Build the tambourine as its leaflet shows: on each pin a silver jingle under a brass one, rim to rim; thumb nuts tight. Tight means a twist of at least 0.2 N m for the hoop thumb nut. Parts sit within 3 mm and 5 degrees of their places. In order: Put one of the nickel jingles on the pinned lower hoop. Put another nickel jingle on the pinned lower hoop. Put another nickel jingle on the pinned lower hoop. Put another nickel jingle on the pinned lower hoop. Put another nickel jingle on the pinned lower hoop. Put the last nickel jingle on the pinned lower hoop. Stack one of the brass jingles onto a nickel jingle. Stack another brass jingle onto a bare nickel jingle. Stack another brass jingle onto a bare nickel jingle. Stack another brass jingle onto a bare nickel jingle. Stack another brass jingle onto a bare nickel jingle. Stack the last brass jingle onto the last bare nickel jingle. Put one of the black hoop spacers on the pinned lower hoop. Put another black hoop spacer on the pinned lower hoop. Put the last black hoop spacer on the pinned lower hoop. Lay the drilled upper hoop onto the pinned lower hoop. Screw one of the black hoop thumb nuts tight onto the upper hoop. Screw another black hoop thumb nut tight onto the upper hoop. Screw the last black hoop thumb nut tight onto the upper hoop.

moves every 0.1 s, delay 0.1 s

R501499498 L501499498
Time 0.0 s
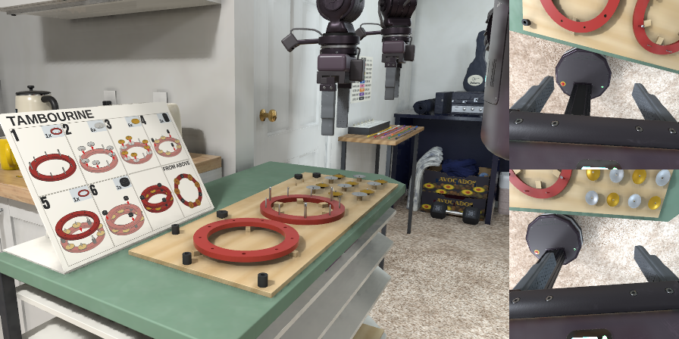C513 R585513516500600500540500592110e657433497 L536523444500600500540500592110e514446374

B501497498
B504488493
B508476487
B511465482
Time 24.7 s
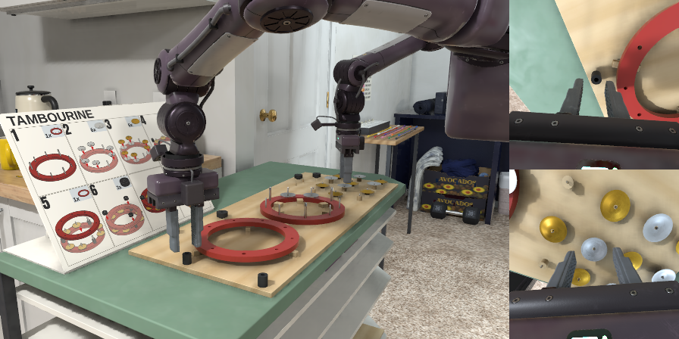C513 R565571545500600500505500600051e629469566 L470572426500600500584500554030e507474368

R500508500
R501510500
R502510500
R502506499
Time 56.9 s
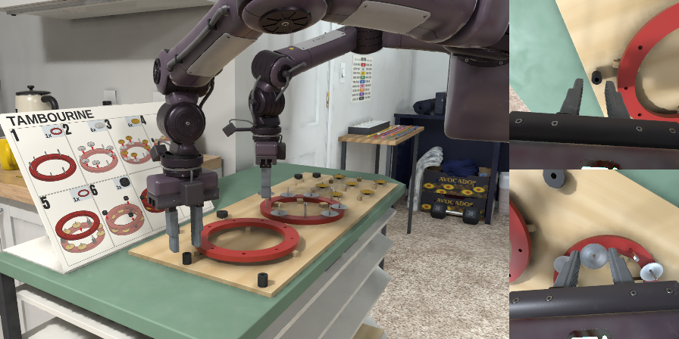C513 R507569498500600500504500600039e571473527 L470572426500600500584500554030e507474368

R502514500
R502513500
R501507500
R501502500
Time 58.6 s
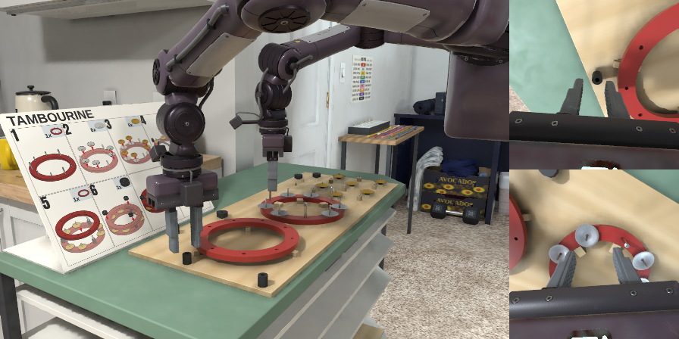C513 R513563501500600500504500600051e574469532 L470572426500600500584500554030e507474368

R546499532e533495537
R546500531e535494533
R546500530e537496530
R545500530e540498528
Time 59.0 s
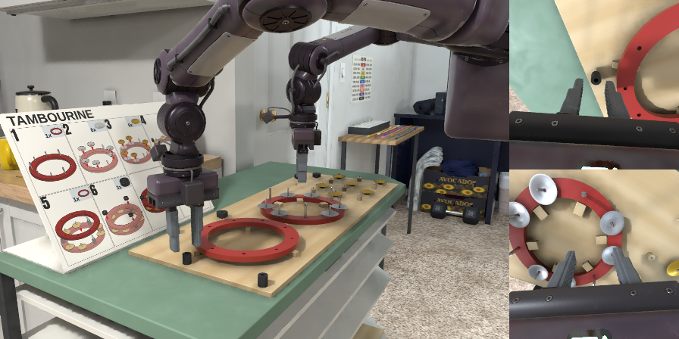C513 R533563515499600500504500600051e590466549 L470572426500600500584500554030e507474368

R546500531e542499525
R544501531e543501522
R536511525e532506515
R526521517e519510509
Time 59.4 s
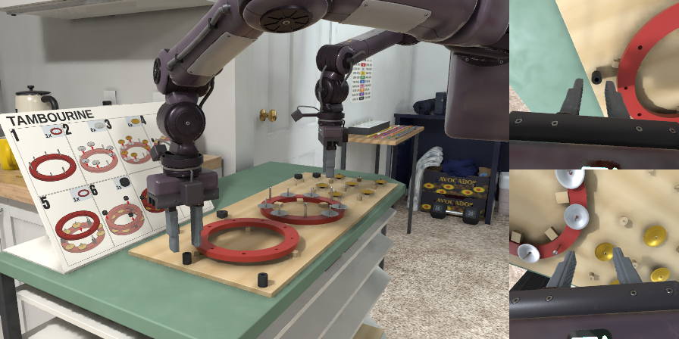C513 R552564528499600500505500600051e610465560 L470572426500600500584500554030e507474368

R514523509
R504520502
R500511499
R501503499
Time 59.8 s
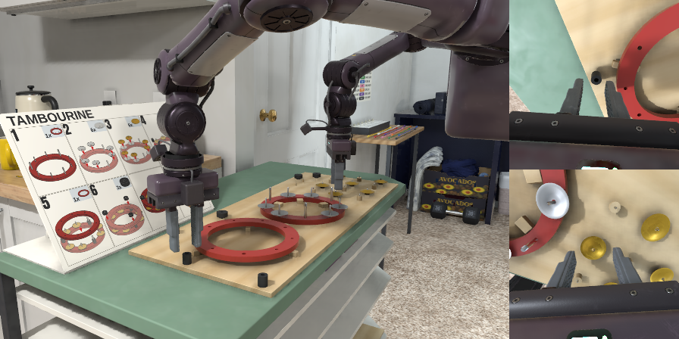C513 R556573531500600500504500600051e615470563 L470572426500600500584500554030e507474368

hold
hold
R501504500
R501509500
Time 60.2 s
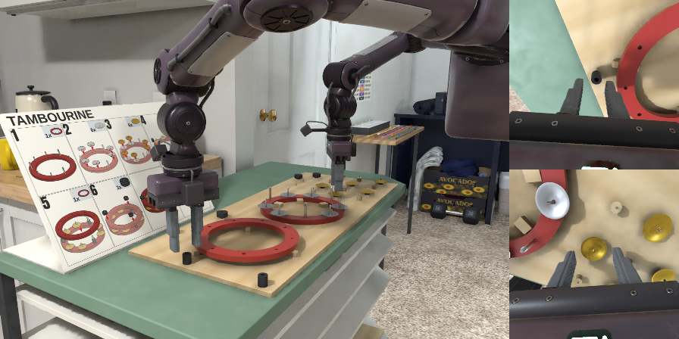C513 R556573531500600500504500600051e614470563 L470572426500600500584500554030e507474368

R501511500
R500510501
R501505500
hold
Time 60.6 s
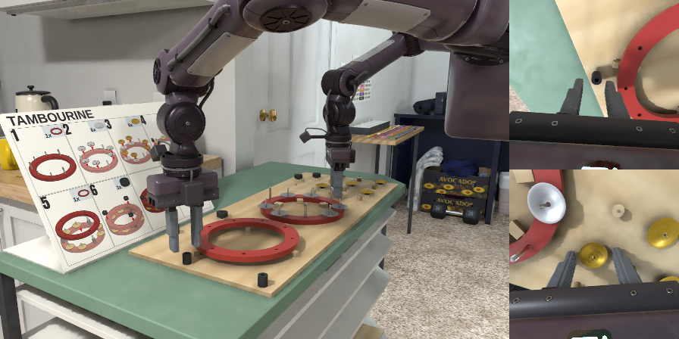C513 R556578531500600500504500600051e613472563 L470572426500600500584500554030e507474368

hold
R501500500500500500482
hold
hold
hold
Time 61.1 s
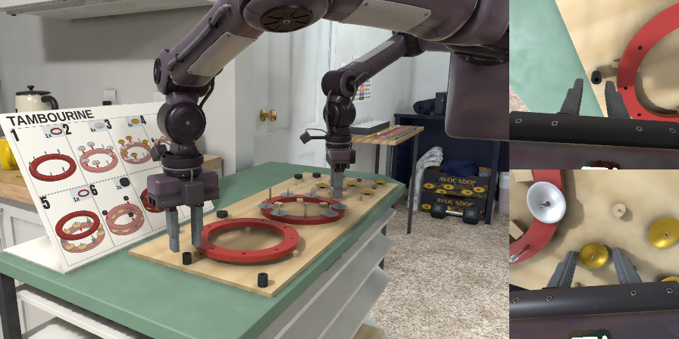C513 R556578531500600500504500600051e613473563 L470572426500600500584500554030e507474368

hold
hold
R501498500
R501491500500500500490
R501482500
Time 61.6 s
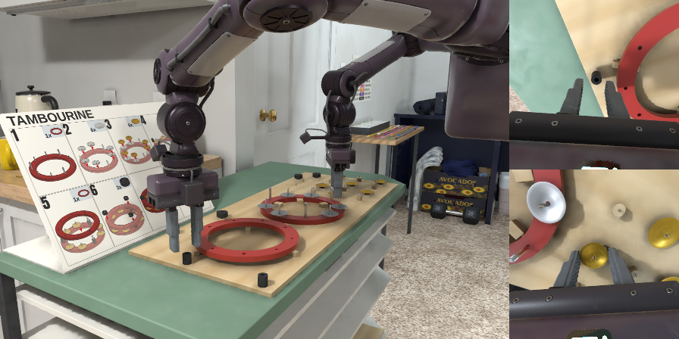C513 R556578531500600500504500600039e613473563 L470572426500600500584500554030e507474368

R498470499e503483499
R492462498
R476471492
R461487488
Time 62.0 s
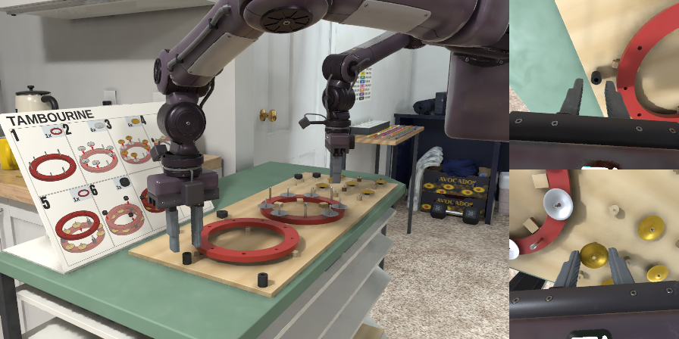C513 R554566531500600500504500600039e614466562 L470572426500600500584500554030e507474368

R453497486
R451500485
R456504486e460503474
R463507488
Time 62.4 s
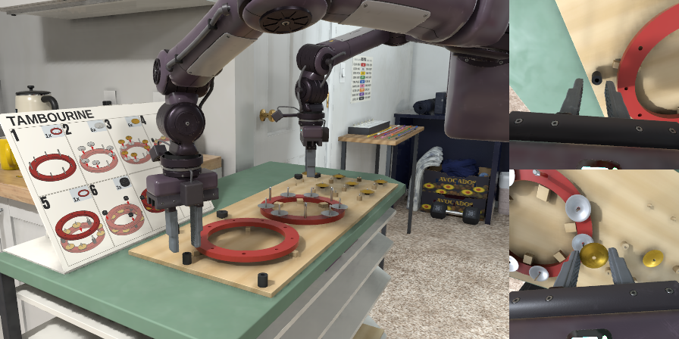C513 R535563525501600500504500600039e597466554 L469572426500600500584500554030e507474368

R477512493
R491514498
R499509501
hold
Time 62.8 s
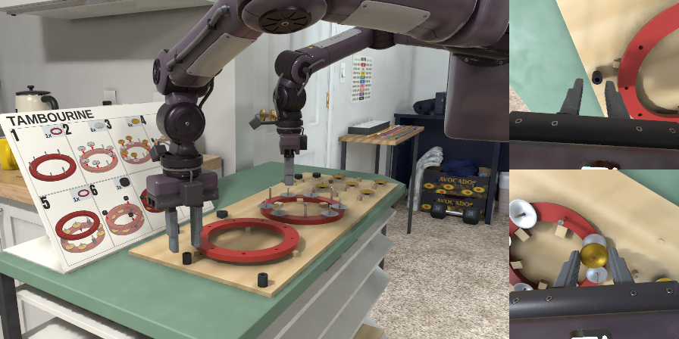C513 R523568522501600500504500600039e587469547 L470572426500600500584500554030e507474368

hold
hold
R502502499
R503506500
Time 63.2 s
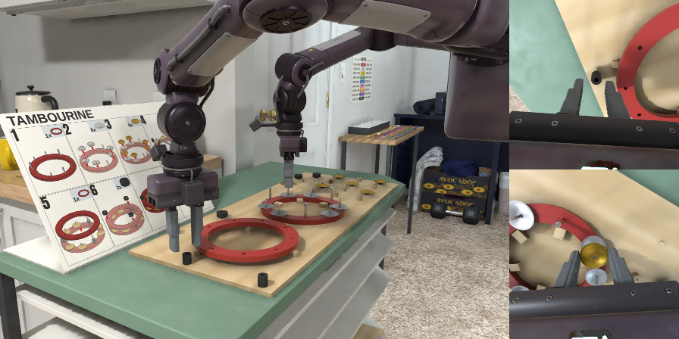C513 R523569522500600500504500600039e587469547 L470572426500600500584500554030e507474368

R503509500
R502509500
R501509500
R501508500
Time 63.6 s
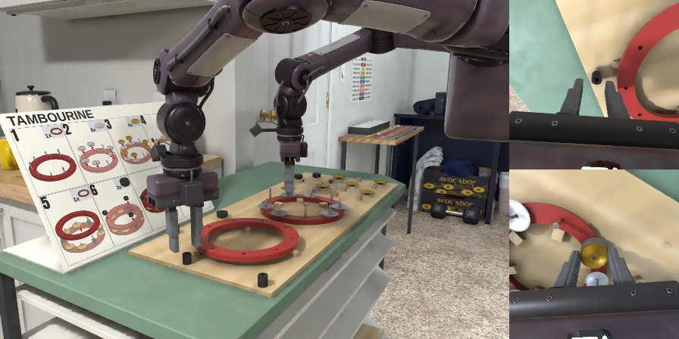C513 R523572522500600500504500600039e586472547 L470572426500600500584500554030e507474368

R502505500
hold
hold
hold
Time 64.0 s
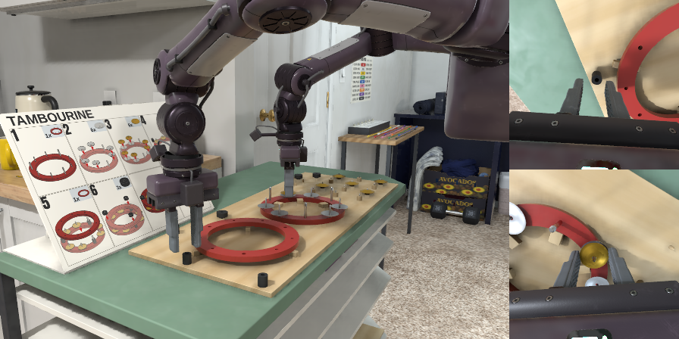C513 R523575522500600500504500600039e586473547 L470572426500600500584500554030e507474368

R502499501500500500514
R502499501500500500512
hold
R501500500
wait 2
R502495500
